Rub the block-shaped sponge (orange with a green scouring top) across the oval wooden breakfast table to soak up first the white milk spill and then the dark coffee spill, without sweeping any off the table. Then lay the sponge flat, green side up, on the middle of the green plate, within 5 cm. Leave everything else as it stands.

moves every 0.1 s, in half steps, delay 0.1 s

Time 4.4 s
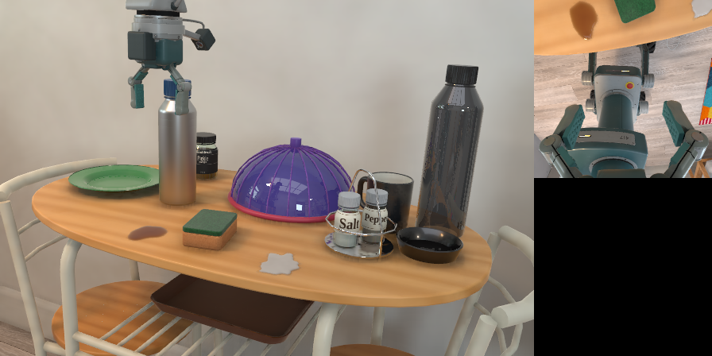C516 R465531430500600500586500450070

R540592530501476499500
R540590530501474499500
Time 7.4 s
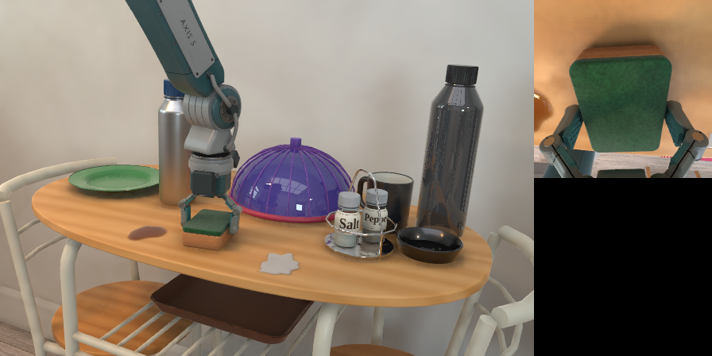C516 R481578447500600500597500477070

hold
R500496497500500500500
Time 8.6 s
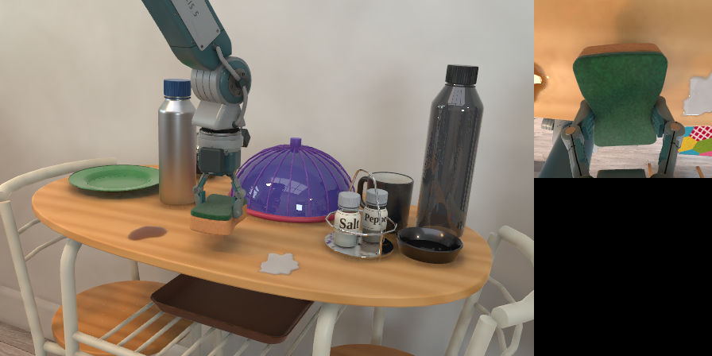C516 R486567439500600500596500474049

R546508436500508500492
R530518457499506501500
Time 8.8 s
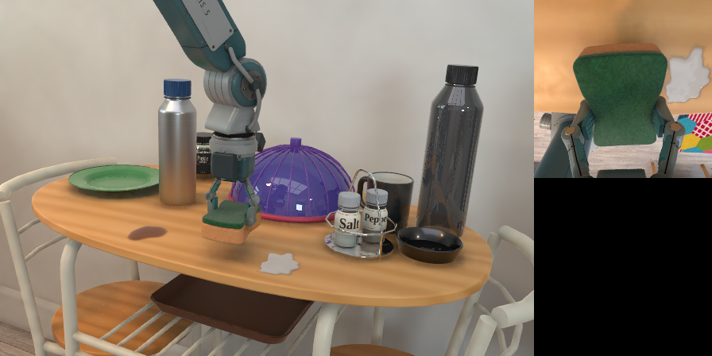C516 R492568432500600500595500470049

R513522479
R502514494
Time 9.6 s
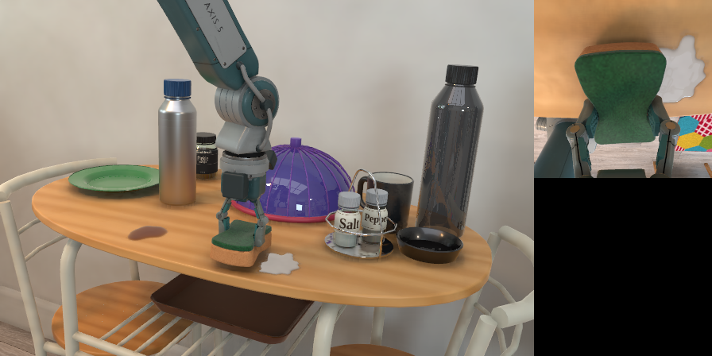C516 R495574428499600500595500468043

R514518496501500499490
R526508491500500500490
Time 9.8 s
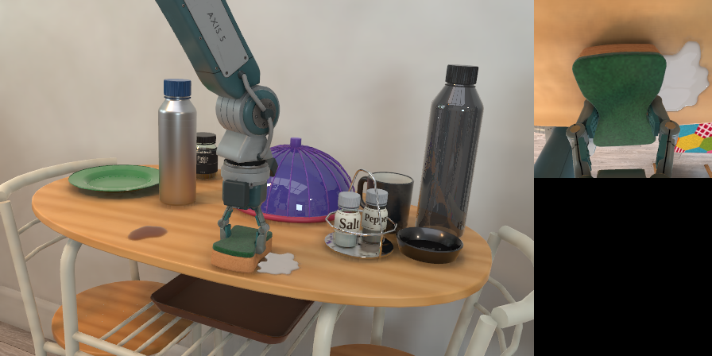C516 R496576429500600500595500468040

R536504487500500500505
R542504483
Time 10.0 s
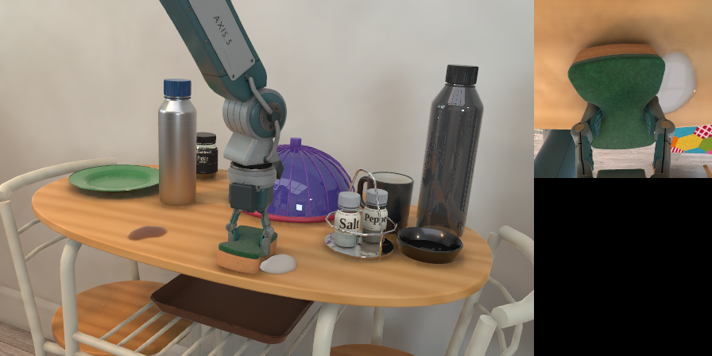C516 R499577428500600500595500468038

R543502482
R543500482
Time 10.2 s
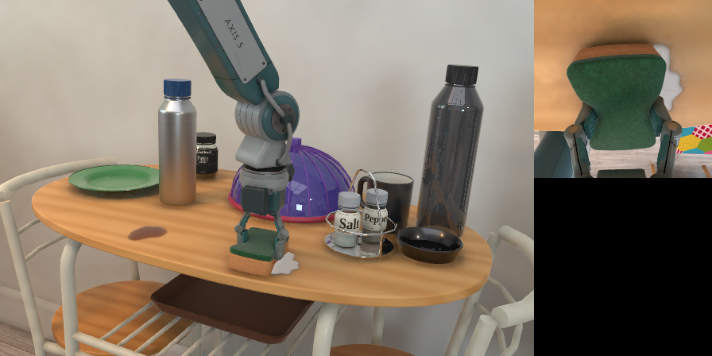C516 R503577426500600500595500468045

R544500483
R544500483500500500496
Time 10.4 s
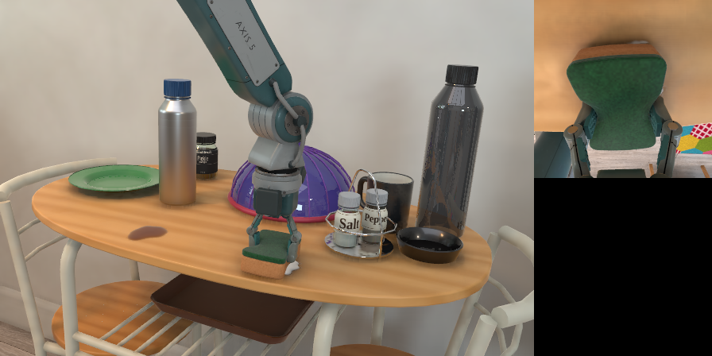C516 R508577425500600500595500468046

R540500485
R531500501
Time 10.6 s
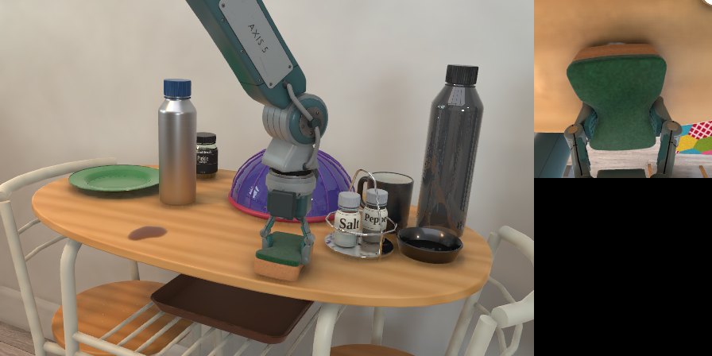C516 R512577423499600500595501469045

R517500517
R489500522
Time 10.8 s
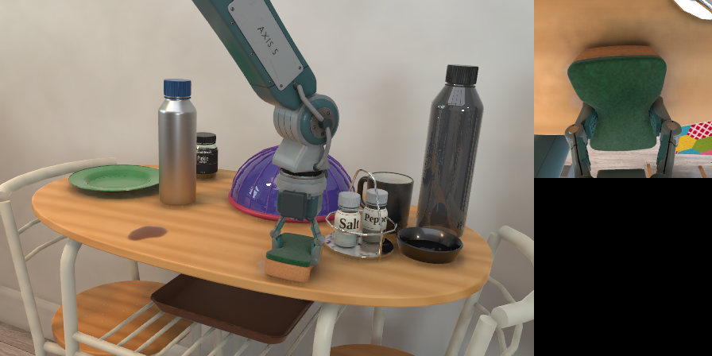C516 R515577424499600500595501468045

R463500521
R447498520
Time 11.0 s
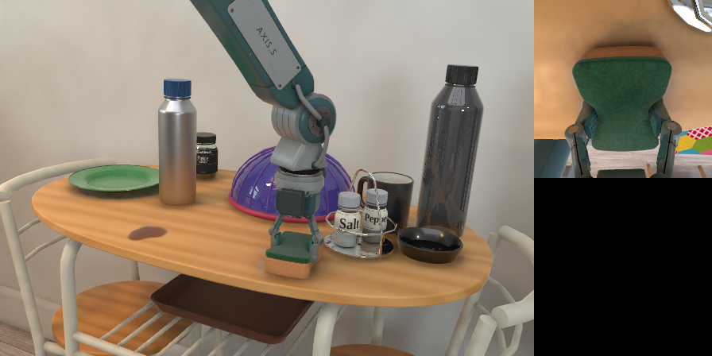C516 R513577426500600500595500468045

R443498519
R454486513
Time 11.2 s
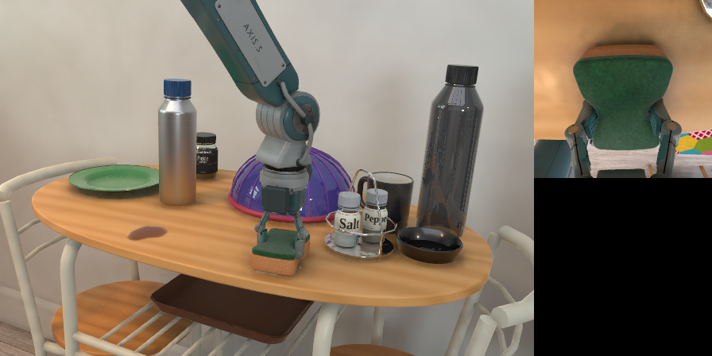C516 R508577429500600500595500468045

R465472509
R472456507500502500500
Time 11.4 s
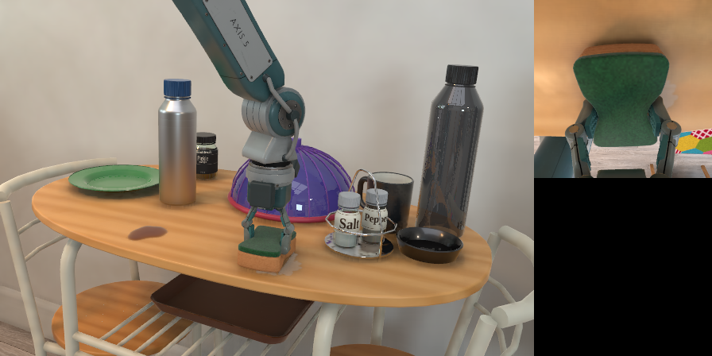C516 R503575430500600500595500468044

R469446507500504500500
R446460513500508500500
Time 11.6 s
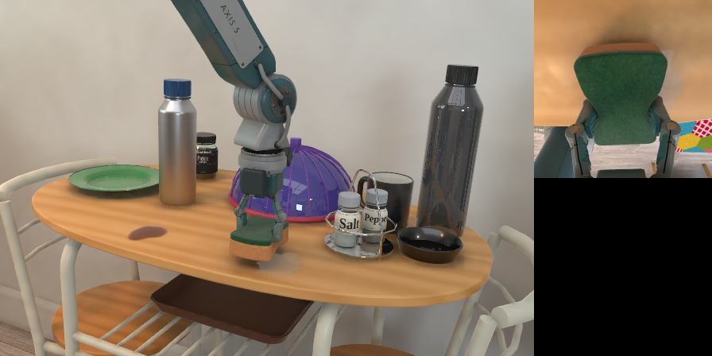C516 R500570431500600500595500468044

R418480520500510500500
R401492524500512500500
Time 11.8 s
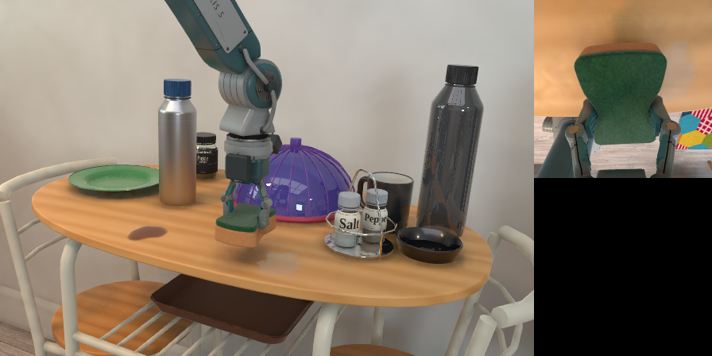C516 R493567433500600500593500464044

R400496526501512501500
R404502524501512501500
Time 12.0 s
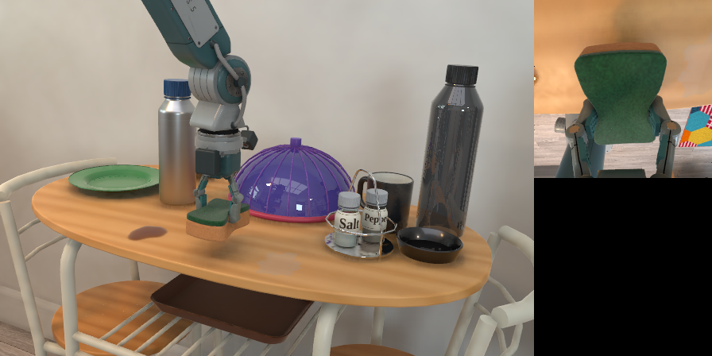C516 R482567436500600500592500460044

R415508521500512500500
R444518512
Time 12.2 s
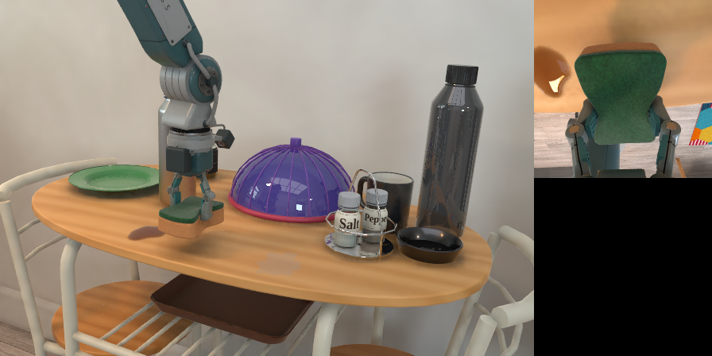C516 R472567438500600500590500456044

R473524506501504501500
R492516500
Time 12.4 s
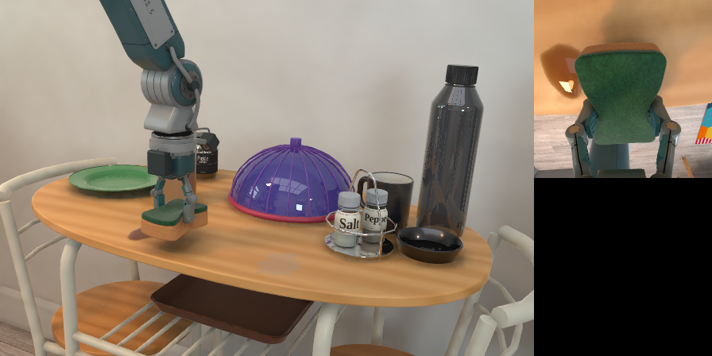C516 R467570439501600500589499454044

hold
R500498497
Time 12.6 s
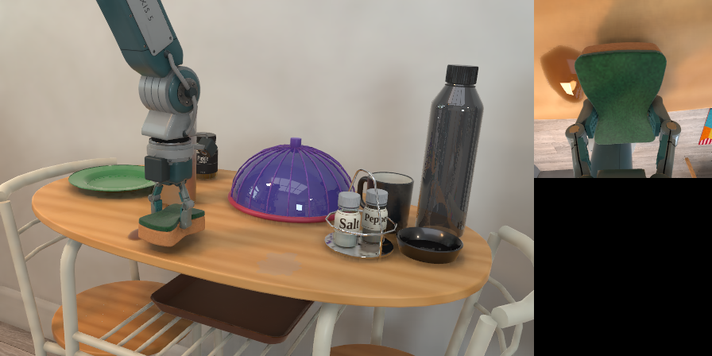C516 R466572440500600500588500453044

hold
R500500497
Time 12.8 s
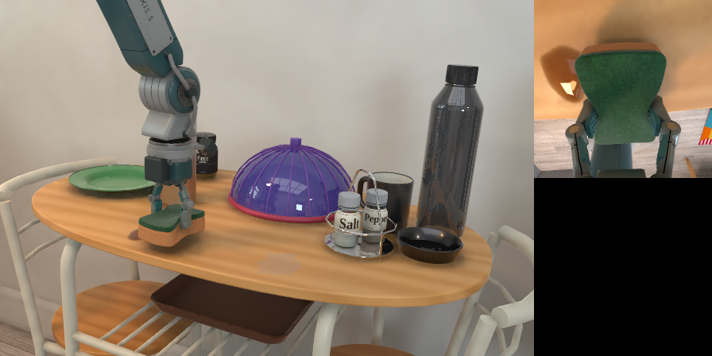C516 R466572440500600500588500453044

R501510501
R500522503
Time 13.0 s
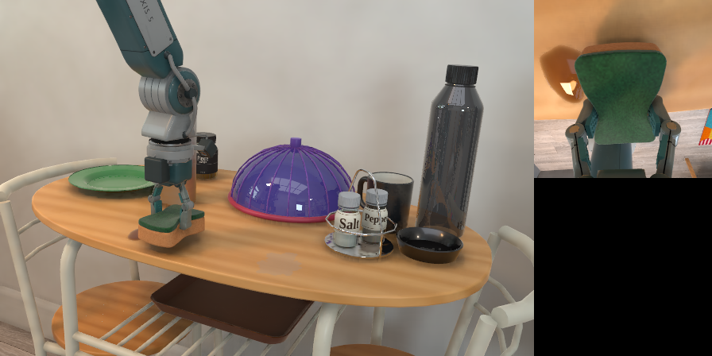C516 R466572440500600500588500453044

R493524507
R485516511
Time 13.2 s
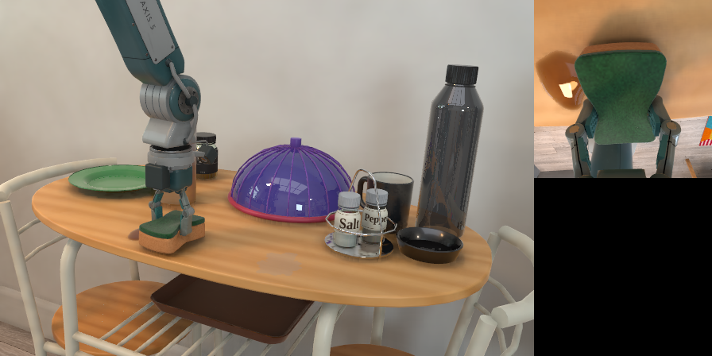C516 R466575440500600500588500453044

R471508514
R463502518
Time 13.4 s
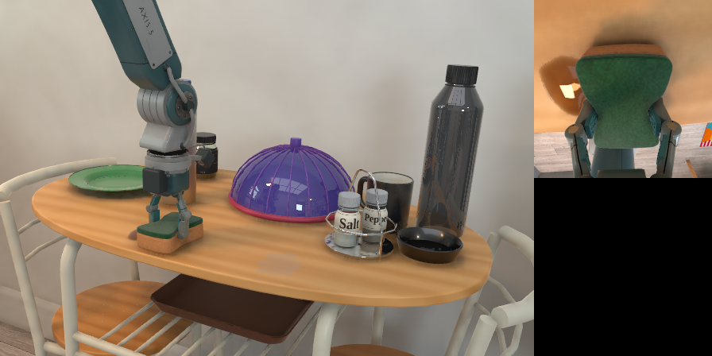C516 R464577442500600500588500453045

R459500519
R459500519
